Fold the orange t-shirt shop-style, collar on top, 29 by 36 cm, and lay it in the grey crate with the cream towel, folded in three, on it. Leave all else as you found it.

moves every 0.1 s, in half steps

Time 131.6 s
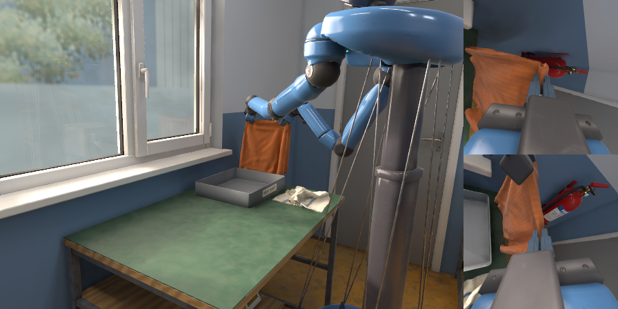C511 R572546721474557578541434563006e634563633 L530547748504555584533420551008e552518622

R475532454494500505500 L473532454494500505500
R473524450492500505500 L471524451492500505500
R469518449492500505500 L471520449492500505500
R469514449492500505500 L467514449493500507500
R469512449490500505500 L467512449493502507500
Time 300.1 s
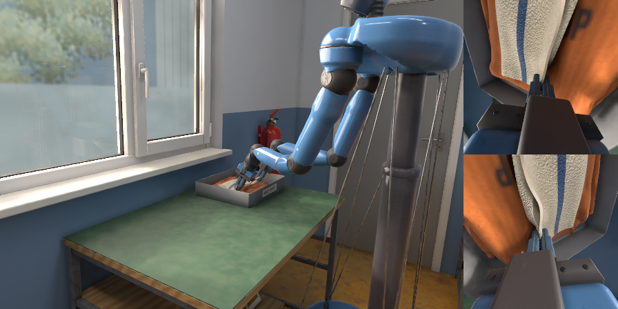C511 R539623697461588526426453548007e627574635 L509623654461588525574547451007e568567568

hold
hold
L502498498
hold
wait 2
R510504495500500502500 L508504495502500502500
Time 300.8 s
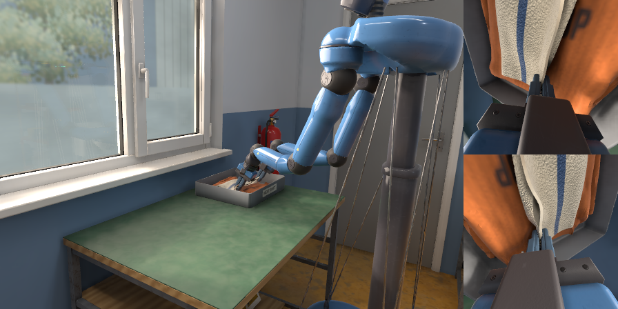C511 R539623697461588526426453548007e627574635 L509622653461588525574547451007e568568567

R517508488502500504500 L517506488502500504500
R521508486503500506500 L521506486503500506500
R521504486503500506500 L519504488505500506500
R513502493 L511502493
R504500498
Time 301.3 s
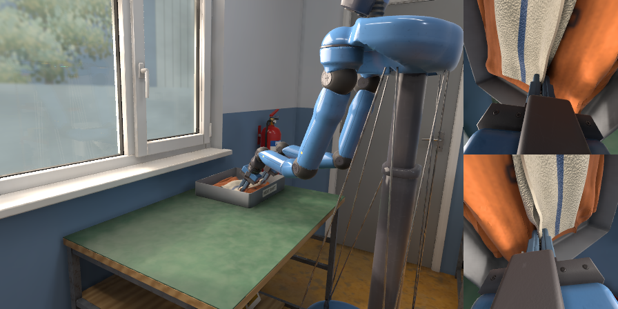C511 R544624694458586527428450548007e632576631 L513624651458586528572550452007e572571562

hold
hold
L500500500
hold
R502500500500500500521 L500498500500500500521
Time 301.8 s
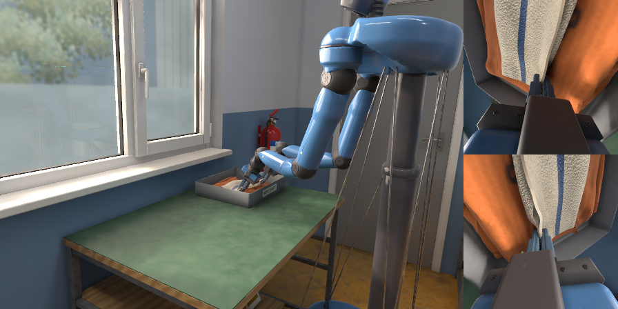C511 R544624694458587527428450548007e632576630 L513624651458587528572550452007e572571562

L500498500
hold
hold
R500498500
hold
hold
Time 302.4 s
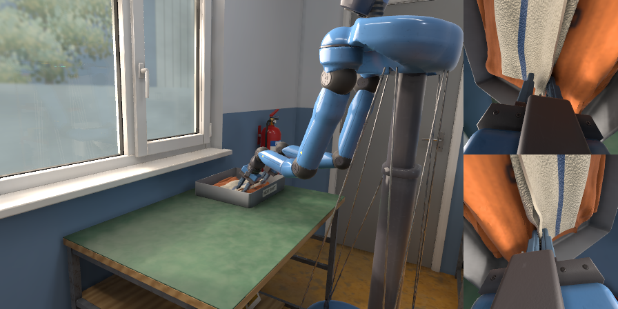C511 R544625694458587527428450548007e632576631 L513624651458587528572550452028e572571562

hold
hold
hold
hold
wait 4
R504496498500500498500 L504498498498500498500
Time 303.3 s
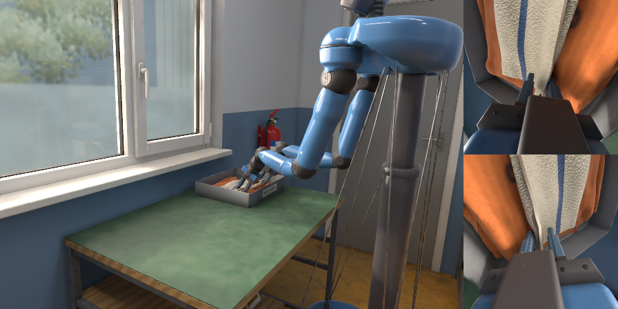C511 R544625694458587527428450548028e632576630 L513624651458587528572550452028e572571562

R509492493497500494500 L509492493495500494500
R515484489493500491500 L517484488495500490500
R519474488491500487500 L521474486493500487500
R517462488488500483500 L519464486488500483500
R513450491488500481500 L513452489486500481500
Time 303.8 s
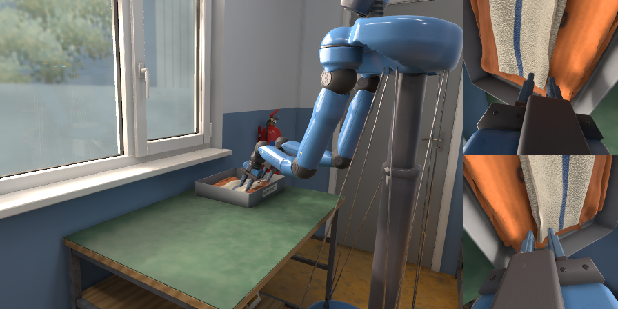C511 R548619692467592521423461551028e631576632 L517618648467592522577539449028e571570563

R510444495490500485500 L509446493490500485500
R504442500495500490500 L504442498495500490500
R502442502498500496500 L500442498
R500440504 L498442498
R501446506 L498446498
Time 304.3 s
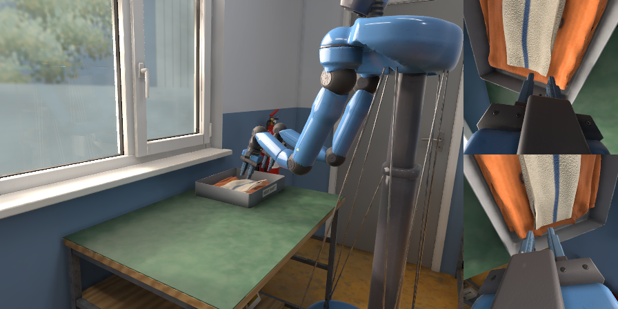C511 R549603691474595517421469552028e625574636 L518603647475595517579531447028e568568568

R499454506 L496454498
R497464506 L494464501
R497474506 L494474501
R498484502 L498486500
L500494500
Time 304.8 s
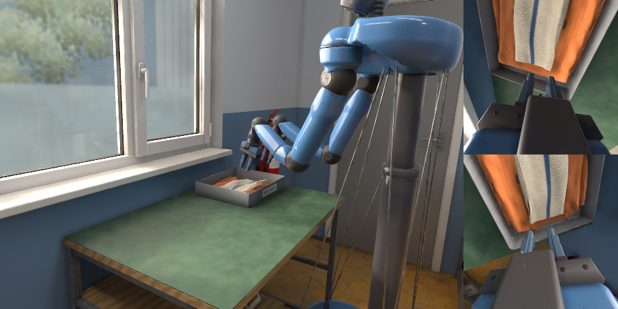C511 R549594693474595517421469552028e622572639 L517594647475595517579531447028e567566570

hold
R500500500
L500500498500500500540
L502494498500500502540
L506484495502500504540
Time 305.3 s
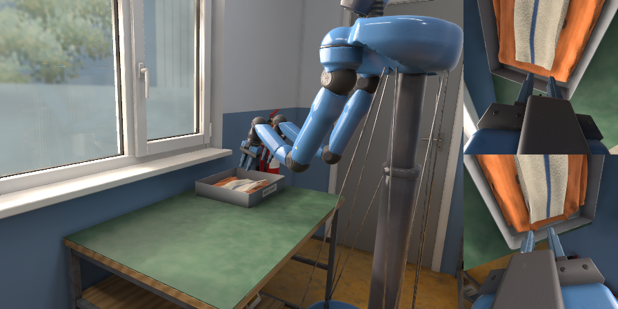C511 R548594693474595517421469552028e621572639 L517593646474595517579531447037e567566570

L511472489503500506540
L516460482505500508540
L522450478507500511528
L529448469509500513500
L531454467510500515500
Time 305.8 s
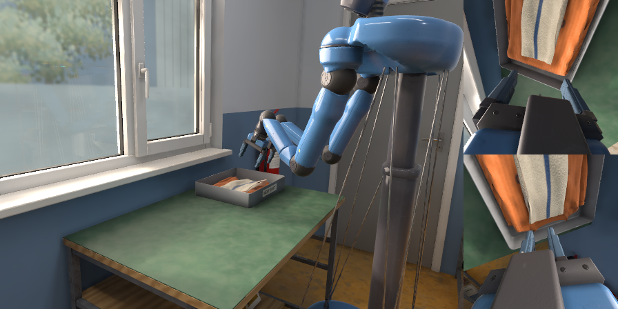C511 R548594693474595517421469552028e621572639 L522582641466591523576541450094e571569565

L533462469510500515500
L528472473507500511500
L520484480505500508500
L511492489
hold
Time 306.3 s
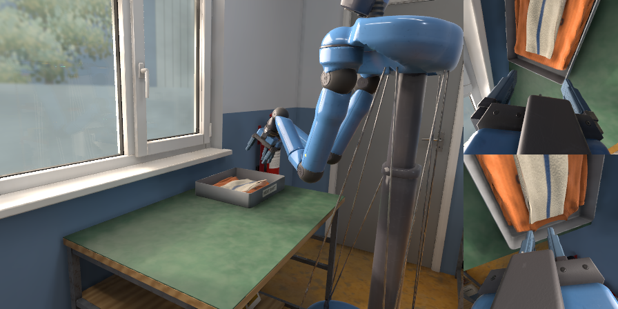C511 R549594693474595517421469552028e621572639 L529575635457586529571551452093e577573558

hold
L500500500
R500500500500500500540
R504494498500500502540
R508482497502500504540
